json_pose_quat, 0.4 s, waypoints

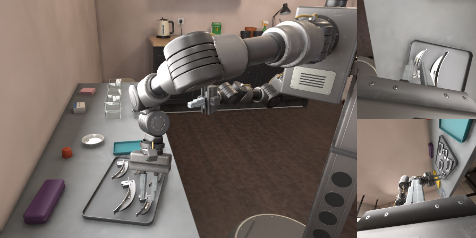R 424 249 191, 26 96 -2, -10 1 -99, 0. L 341 608 47, -15 33 -93, 90 44 0, 19. Camera -44 1054 553, 50 -76 -41, -83 -56 3
{"right": {"position": [0.424, 0.249, 0.191], "rotation": [0.699, -0.701, 0.131, -0.057], "gripper": 0.000}, "left": {"position": [0.341, 0.608, 0.047], "rotation": [0.154, -0.521, -0.834, -0.099], "gripper": 0.019}}

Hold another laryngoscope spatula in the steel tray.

{"right": {"rotation": [0.698, -0.702, 0.129, -0.060]}, "left": {"position": [0.342, 0.610, 0.033], "rotation": [0.154, -0.521, -0.834, -0.098]}}
